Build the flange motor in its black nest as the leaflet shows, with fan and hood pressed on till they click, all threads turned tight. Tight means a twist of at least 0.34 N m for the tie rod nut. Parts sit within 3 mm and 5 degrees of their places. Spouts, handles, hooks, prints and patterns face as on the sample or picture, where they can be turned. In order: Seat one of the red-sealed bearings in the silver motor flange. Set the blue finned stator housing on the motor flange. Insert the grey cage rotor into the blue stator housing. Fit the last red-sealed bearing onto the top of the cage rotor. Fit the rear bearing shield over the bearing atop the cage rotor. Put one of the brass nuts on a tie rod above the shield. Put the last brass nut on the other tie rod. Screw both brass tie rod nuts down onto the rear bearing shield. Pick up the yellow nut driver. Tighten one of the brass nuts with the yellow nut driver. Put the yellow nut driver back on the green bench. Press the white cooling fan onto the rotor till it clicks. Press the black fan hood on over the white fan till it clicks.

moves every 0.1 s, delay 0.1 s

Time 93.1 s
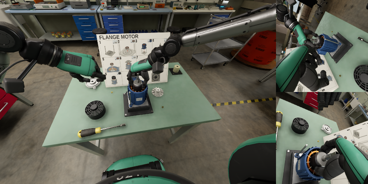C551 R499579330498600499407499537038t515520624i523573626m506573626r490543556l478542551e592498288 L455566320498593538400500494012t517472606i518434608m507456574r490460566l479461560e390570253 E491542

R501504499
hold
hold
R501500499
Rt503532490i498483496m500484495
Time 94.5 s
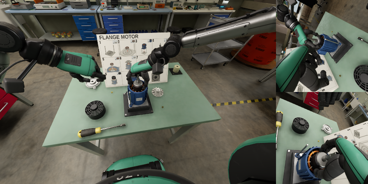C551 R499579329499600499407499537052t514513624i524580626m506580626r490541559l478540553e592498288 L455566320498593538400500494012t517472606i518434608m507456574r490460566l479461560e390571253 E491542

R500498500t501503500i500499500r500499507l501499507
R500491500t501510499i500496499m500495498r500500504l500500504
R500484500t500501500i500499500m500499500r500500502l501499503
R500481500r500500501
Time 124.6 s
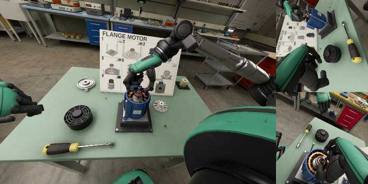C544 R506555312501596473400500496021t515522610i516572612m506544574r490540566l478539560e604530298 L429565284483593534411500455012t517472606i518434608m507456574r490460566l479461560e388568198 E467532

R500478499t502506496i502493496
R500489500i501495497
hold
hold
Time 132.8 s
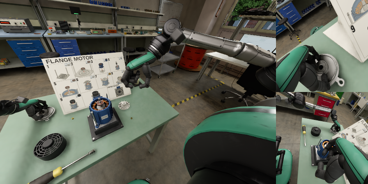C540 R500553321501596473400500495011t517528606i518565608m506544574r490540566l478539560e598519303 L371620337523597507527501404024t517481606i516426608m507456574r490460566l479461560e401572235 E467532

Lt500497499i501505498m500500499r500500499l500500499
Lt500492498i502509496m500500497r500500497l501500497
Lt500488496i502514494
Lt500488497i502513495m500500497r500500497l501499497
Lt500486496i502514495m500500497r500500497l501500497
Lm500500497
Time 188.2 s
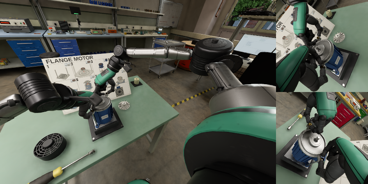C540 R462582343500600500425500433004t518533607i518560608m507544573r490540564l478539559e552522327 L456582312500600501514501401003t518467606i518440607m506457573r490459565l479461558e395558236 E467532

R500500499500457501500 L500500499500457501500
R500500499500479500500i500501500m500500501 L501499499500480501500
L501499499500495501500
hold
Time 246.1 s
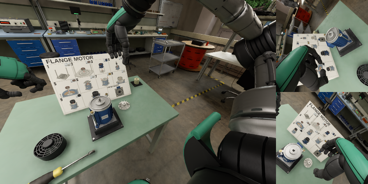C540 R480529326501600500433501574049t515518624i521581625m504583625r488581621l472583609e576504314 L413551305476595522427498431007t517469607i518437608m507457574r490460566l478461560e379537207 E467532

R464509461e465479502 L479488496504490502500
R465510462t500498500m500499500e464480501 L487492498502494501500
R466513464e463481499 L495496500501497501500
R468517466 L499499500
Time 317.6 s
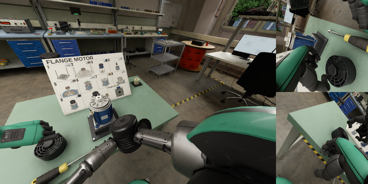C540 R428615245506600506434499575048t515515624i521578625m504578625r487579621l473581609e494577290 L413604292490591539403500475028t516483607i516423608m507456574r490460566l479460559e381551188 E467532

L499503499500501500500
L500500500
hold
L500500500
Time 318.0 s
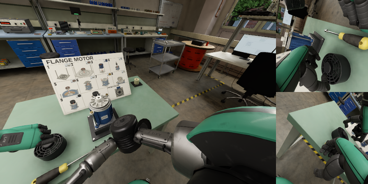C540 R428615245506600506434499575048t515515624i521578625m504578625r487579621l473581609e494577290 L413605291490591539403500476028t516483607i516423608m507456574r490460566l479460559e381552188 E467532

L500504501
L499509501
L499511501
L500512500
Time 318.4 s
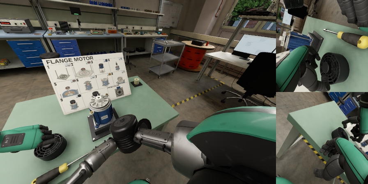C540 R428615245506600506434499575048t515515624i521578625m504578625r487579621l473581609e494577290 L412608292490591539403500476028t516483607i516423608m507456574r490460566l479460559e381553188 E467532

L500511500
L500509500
L500505500
hold
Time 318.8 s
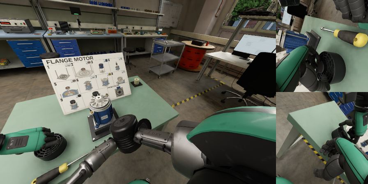C540 R428615245506600506434499575048t515515624i521578625m504578625r487579621l473581609e494577290 L412612292490591539403500476028t516483607i516423608m507456574r490460566l479460559e381554189 E467532

hold
Lt500497500i500503500
Lt501495500i501505500
L500500500i501505500
Li501505500
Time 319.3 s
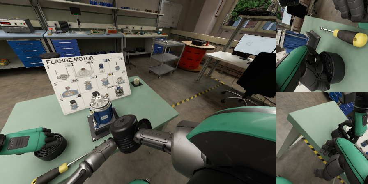C540 R428615245506600506434499575048t515515624i521578625m504578625r487579621l473581609e494577290 L412612292490591539403500476023t517480607i516427608m507456574r490460566l479460559e381554189 E467532

Lt500498500i500501500
hold
Lt499503500i500501499
Lt500500499i501505498m500500499r500500499l500500499
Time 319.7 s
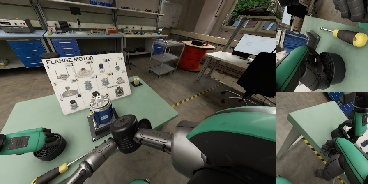C540 R428615245506600506434499575048t515515624i521578625m504578625r487579621l473581609e494577290 L412612292490591539403500476019t517477607i517428608m507456574r490460566l479460559e381554189 E467532

Lt500497499i501508498m500500497r500500497l500500497
Lt500495498i501507498
Lt500495499m500500497r500500497
Li501506499m500500497r500500497l501500498
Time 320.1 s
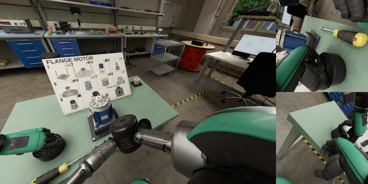C540 R428615245506600506434499575048t515515624i521578625m504578625r487579621l473581609e494577290 L412612292490591539403500476018t517477606i517432607m507456571r490460563l479460556e381554189 E467532

Lm500500497l501499498
Li501507498m500500497r500500497l500499498
Lt500495498m500500497r500500497l500500498
Lm500500497l500500498
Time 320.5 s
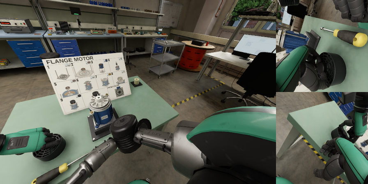C540 R428615245506600506434499575048t515515624i521578625m504578625r487579621l473581609e494577290 L412612292490591539403500476018t517477607i517432608m507456568r491460560l479460554e381554189 E467532

Lm500500497r500499497l500499498
L500499500m500500497l500499498
L500495500r499499498e498495501
L500490500
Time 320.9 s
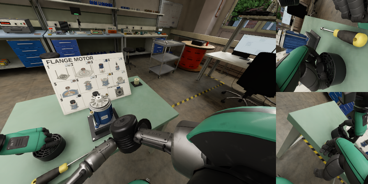C540 R428615245506600506434499575048t515515624i521578625m504578625r487579621l473581609e494577290 L412611292490592539403500476018t517477607i517432608m507456564r491459557l479459552e381553189 E467532

L500486500m500499499r499499499l500499499
L501486500
L501491500
Lr500498499
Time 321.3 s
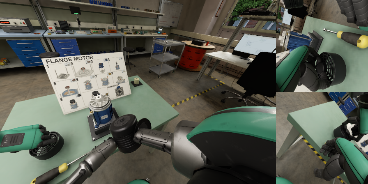C540 R428615245506600506434499575048t515515624i521578625m504578625r487579621l473581609e494576290 L412606291490591539403500476018t517477607i517432608m507455563r490459556l478458551e380551188 E467532

hold
hold
hold
L503492501
L506482504500498500500
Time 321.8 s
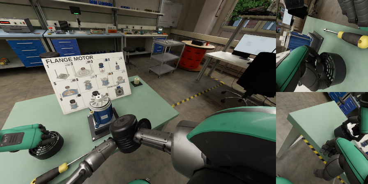C540 R428615245506600506434499575048t515515624i521578625m504578625r487579621l473581609e494576290 L413605292490591539403500476018t517477607i517432608m507455563r490457555l478458551e381551188 E467532

L510469508500497500500
L513459510499496500500
L515451511500495500500
L516448512500494500500e497485514
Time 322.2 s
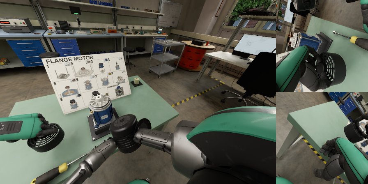C540 R428615245506600506434499575048t515515624i521578625m504578625r487579621l473581609e494576290 L417589295488592538405500470018t517477607i517432608m507455563r490457555l478458551e380548192 E467532

L517447512500495500500
L517447512500495500500
L517448512500495500500
L518449513500495500500
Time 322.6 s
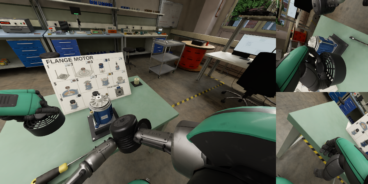C540 R428615245506600506434499575048t515515624i521578625m504578625r487579621l473581609e494577290 L424568301485592537407499463018t517477607i517432608m507455563r490457555l478458551e379542201 E467532

L521455516500494500500
L526465520500494500500e505482533
L534478525501495500500e508484537
L539490529501495500500e512488541
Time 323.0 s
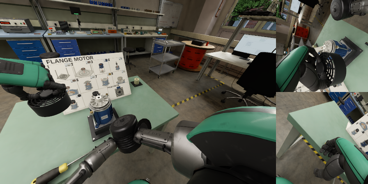C540 R428615245506600506434499575048t515515624i521578625m504578625r487579621l473581609e494577290 L433553307482592536410499456018t517477607i517432608m507455563r490457555l478458551e380537211 E467532

L542501532500495500500e515493543
L543507533501495500500e519494543
L542512531501495500500e520497539
L537515528501495500500e520499534
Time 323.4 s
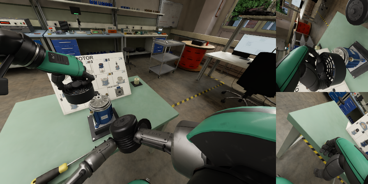C540 R428615245506600506434499575048t515515624i521578625m504578625r487579621l473581609e494577290 L453555322479592534414499449018t517477607i517432608m507455563r490457555l478458551e389532233 E467532

L526517520
L514518511501498500500
L505518503
L501517500
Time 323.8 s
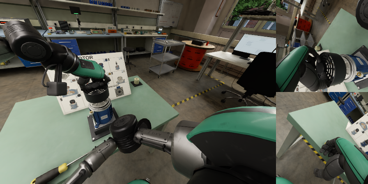C540 R428615245506600506434499575048t515515624i521578625m504578625r487579621l473581609e494576290 L460562327477591534416499446018t517477607i517432608m507455563r490457555l478458551e393533240 E467532

L500510499
L500503500
L500500500t498495498i501508496
hold
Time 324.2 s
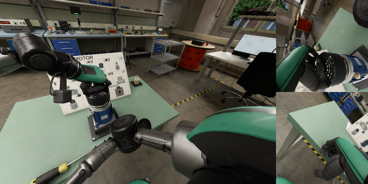C540 R428615245506600506434499575048t515515624i521578625m504578625r487579621l473581609e494576290 L460565327478591534416500446018t517477607i517432608m507455563r490457555l478458551e393535240 E467532

hold
L500504500500501500500
L500508500501502501500
L499511499
